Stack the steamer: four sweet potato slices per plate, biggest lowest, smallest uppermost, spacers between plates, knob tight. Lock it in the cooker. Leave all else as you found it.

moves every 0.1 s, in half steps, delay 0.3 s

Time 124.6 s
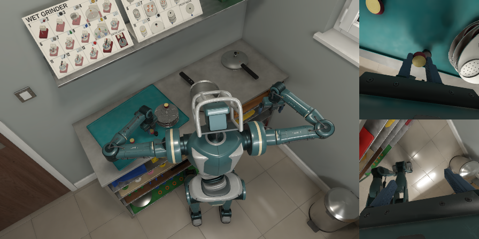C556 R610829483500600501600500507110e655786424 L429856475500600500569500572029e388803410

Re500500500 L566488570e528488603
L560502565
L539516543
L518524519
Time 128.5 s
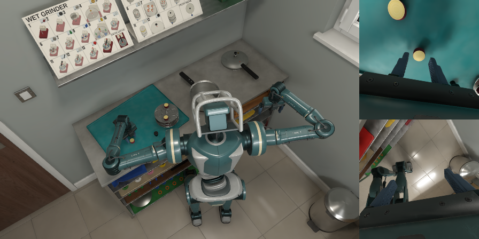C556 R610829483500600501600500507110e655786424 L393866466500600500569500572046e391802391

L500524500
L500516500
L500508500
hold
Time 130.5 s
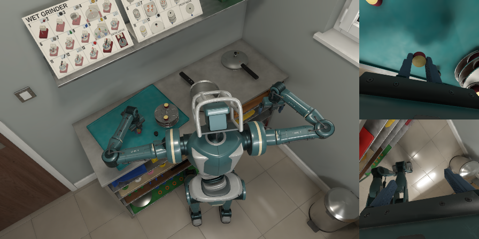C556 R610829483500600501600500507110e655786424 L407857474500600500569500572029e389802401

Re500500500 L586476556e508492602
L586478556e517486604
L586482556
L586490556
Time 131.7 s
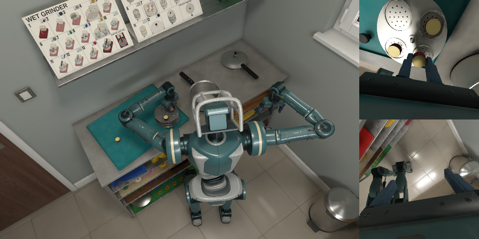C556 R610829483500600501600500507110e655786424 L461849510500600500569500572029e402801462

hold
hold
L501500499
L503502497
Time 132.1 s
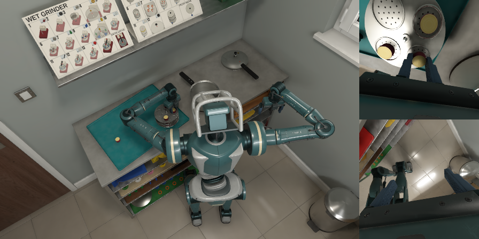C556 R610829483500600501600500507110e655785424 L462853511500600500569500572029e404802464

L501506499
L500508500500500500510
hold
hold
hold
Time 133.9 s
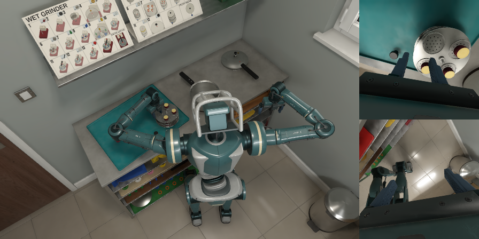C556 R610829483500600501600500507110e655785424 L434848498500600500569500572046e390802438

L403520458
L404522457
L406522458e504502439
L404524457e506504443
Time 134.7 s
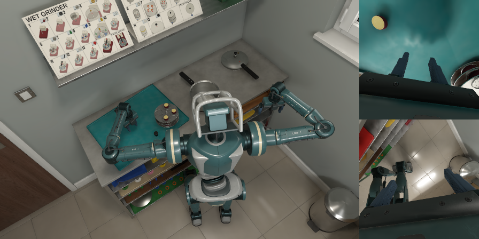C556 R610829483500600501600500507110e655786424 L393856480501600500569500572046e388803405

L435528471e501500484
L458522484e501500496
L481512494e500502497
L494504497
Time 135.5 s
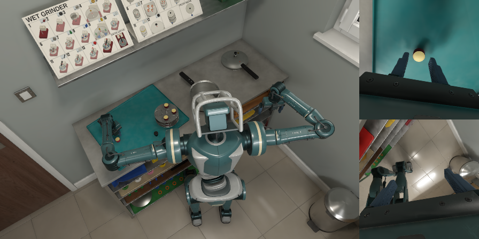C556 R610829483500600501600500507110e655786424 L368866469500600500569500572046e390803397

L500522500
L501528501
L501526501
L500516500
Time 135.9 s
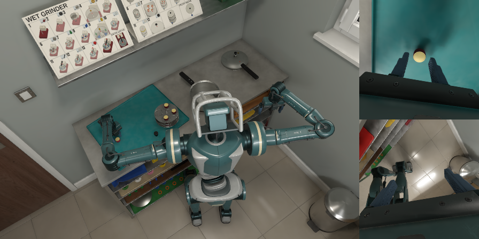C556 R610829483500600501600500507110e655786424 L369867469500600500569500572046e390803397

L500508500501500501500
hold
hold
L500500500500500500481
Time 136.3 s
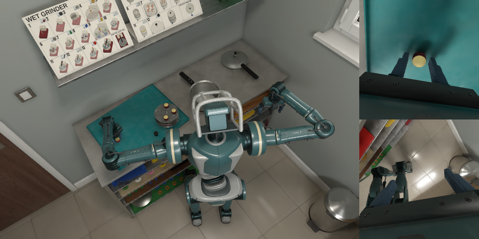C556 R610829483500600501600500507110e655786424 L369872469500600500569500572046e389803398

hold
hold
hold
L500496500
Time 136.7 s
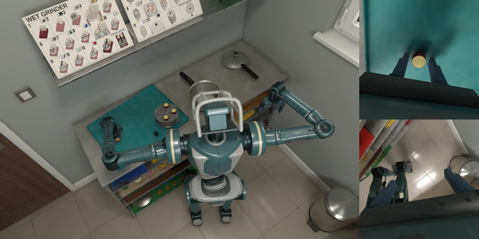C556 R610829483500600501600500507110e655786424 L369872469500600500569500572040e389803398

L503482503
L510466507
L537454522
L564448539
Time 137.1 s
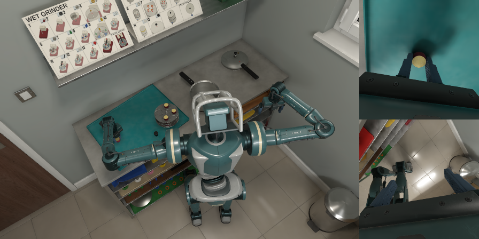C556 R610829483500600501600500507110e655786424 L369872469500600500569500572029e390803398

L582452550
L586460554
L589466553499500499500
L591470555
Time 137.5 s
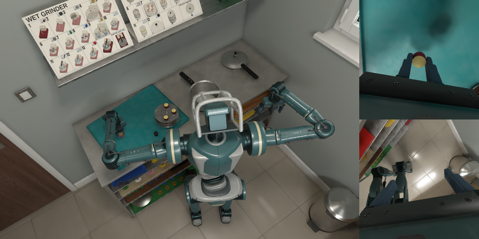C556 R610829483500600501600500507110e655786424 L378862475500600501569500572029e389803399

L592472556
L591476555
L592478556
Re501500499 L591480558e509492583
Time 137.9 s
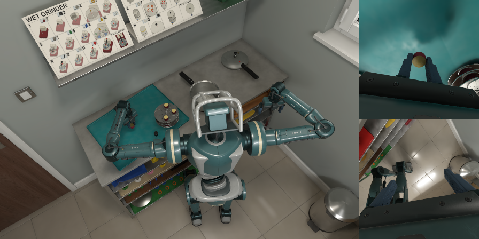C556 R610829483500600501600500507110e655786424 L397855486500600500569500572029e388803410

L592484556
L592488556
L593498555
L586506551
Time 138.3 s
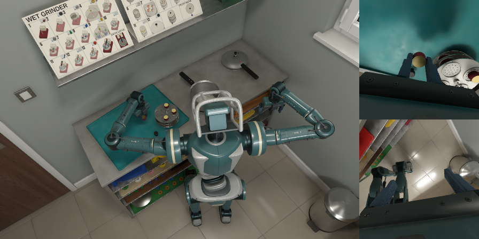C556 R610829483500600501600500507110e655786424 L414850496500600500569500572029e388802426

L559520537
L531526520
L509520505
hold
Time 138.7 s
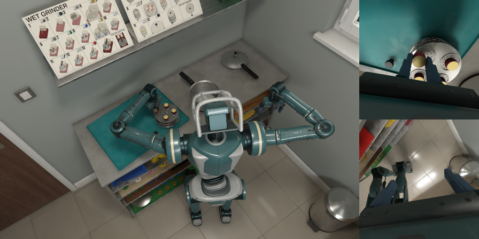C556 R610829483500600501600500507110e655786424 L435850509499600500569501572029e393802445

hold
L500500500
hold
L500508500
L501514499500500500510
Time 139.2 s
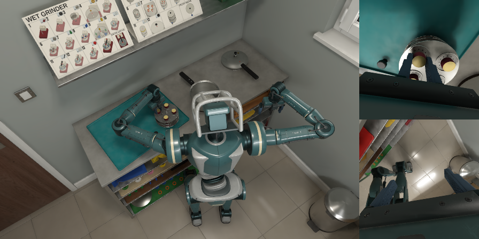C556 R610829483500600501600500507110e655786424 L437853510500600500569500572029e394803449

hold
hold
L500500500
L500498500
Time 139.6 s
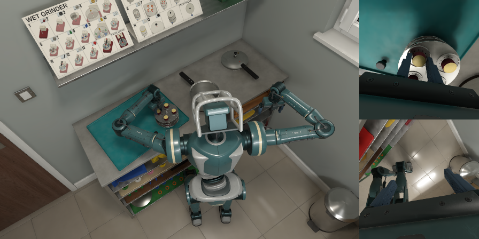C556 R610829483500600501600500507110e655786424 L437855510500600500569500572037e394803449

L500482497e499488499
Re500500500 L498464487500500500507
L493462454
L488472414
L485492395
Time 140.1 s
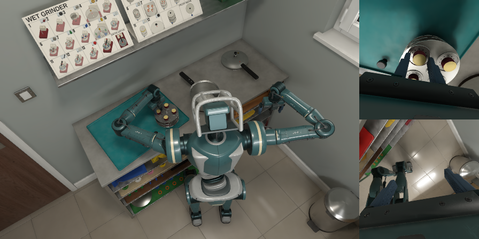C556 R610829483500600501600500507110e655785424 L437852510500600500569500572039e394803448

L484518392
L488546400
L490564416
L493562445
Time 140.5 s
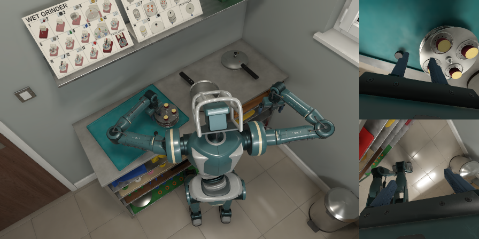C556 R610829483500600501600500507110e655786424 L435849492499600501569500572046e390802435

L497550473
L500528492
hold
hold
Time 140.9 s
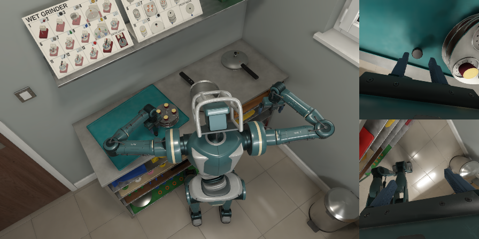C556 R610829483500600501600500507110e655786424 L433861477500600500569500572046e387803418

hold
L500506500
L500512500
L500522500
L499528499
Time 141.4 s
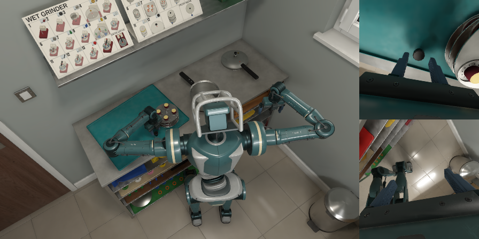C556 R610829483500600501600500507110e655786424 L433863477500600500569500572046e387803417

L499526499
L500518500
hold
L500502500
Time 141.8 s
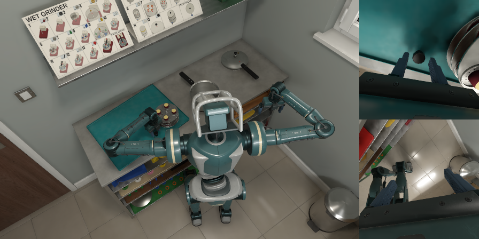C556 R610829483500600501600500507110e655786424 L433866477500600500569500572046e387804417

hold
L500500500499500499460
L500500500499500499460
L500500500500500500460
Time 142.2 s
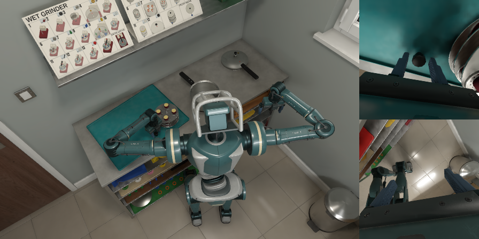C556 R610829483500600501600500507110e655786424 L433870477500600500569500572046e387804418

L500500500500500500464
hold
hold
L500490500
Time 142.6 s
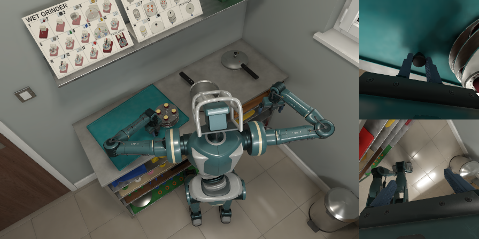C556 R610829483500600501600500507110e655786424 L433870477500600500569500572029e387804418

L501474501
L505450510
L513424525
L522414544
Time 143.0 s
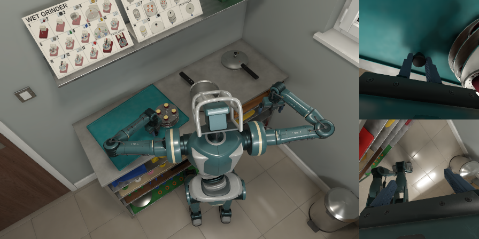C556 R610829483500600501600500507110e655786424 L433868477500600499569500572028e387804418

Re500500500 L532420564e510484582
L538434577
L543446587
L546464590
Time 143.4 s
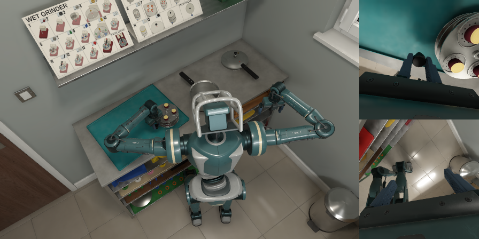C556 R610829483500600501600500507110e655786424 L436853483500600500569500572028e388803423

L547476594
L539494576
L525512547
L510518522
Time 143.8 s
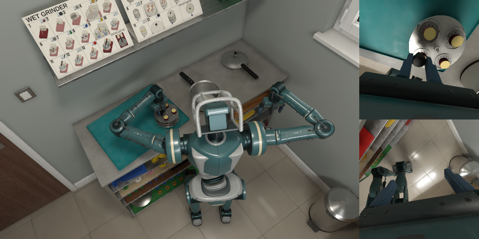C556 R610829483500600501600500507110e655786424 L445842501500600499569501572028e393799445

L503512508
hold
hold
hold
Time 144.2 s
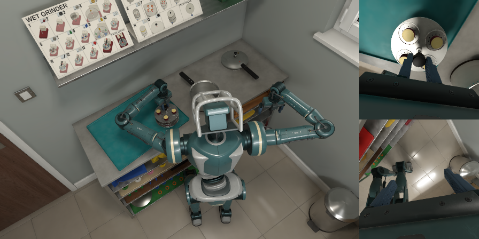C556 R610829483500600501600500507110e655786424 L450844510500600499569500572028e399799456

L499502499
L497508500
L497512500
L497512500
L500510500
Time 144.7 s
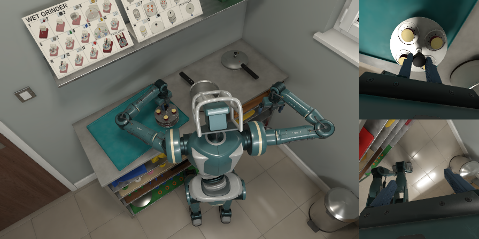C556 R610829483500600501600500507110e655786424 L450844511500600500569500572028e399800457

L500510500
L500510500
L500512500
L500516500
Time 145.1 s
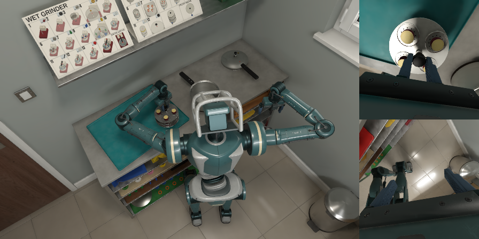C556 R610829483500600501600500507110e655786424 L449847511500600500569500572028e398801456

L500500500
hold
hold
hold
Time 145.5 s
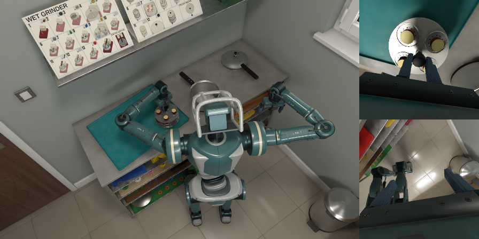C556 R610829483500600501600500507110e655786424 L449847511500600500569500572028e398801456

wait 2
L500502500
hold
L500504500
L499504501
L497504500
L497504497
L498504496501500501500
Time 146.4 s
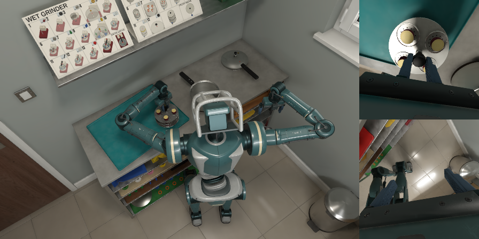C556 R610829483500600501600500507110e655786424 L450847511500600500569500572028e399801456

hold
L503504497
L503504500
L504504501
L502502504
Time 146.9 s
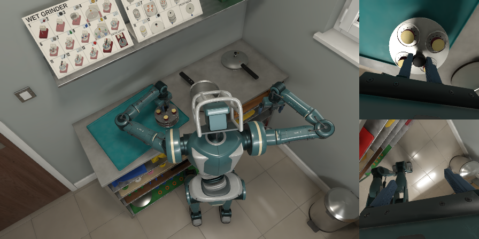C556 R610829483500600501600500507110e655786424 L449847510500600501569500572028e398801456

L499500504
L496500504
L497500503
L497500500
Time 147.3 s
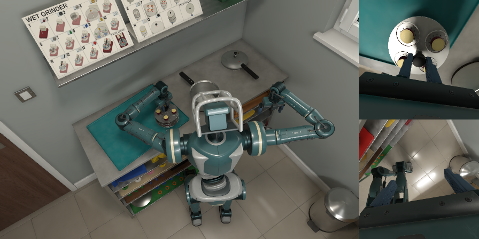C556 R610829483500600501600500507110e655786424 L450848510500600500569500572028e399801456

hold
hold
hold
hold
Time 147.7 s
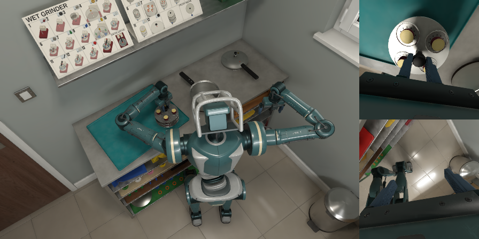C556 R610829483500600501600500507110e655786424 L450848510500600500569500572028e399801456

L500500500
L500502500
L500504500
L500508500
L500508500
L500506500
hold
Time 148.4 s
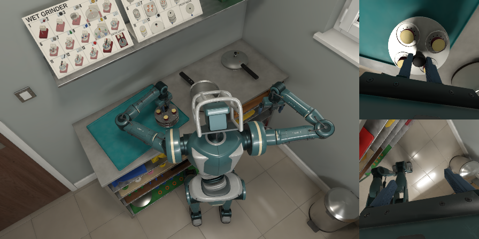C556 R610829483500600501600500507110e655786424 L450848510500600500569500572028e398801456

hold
hold
L500500500500546500500
L500502500501590499500
L501502501501610499500
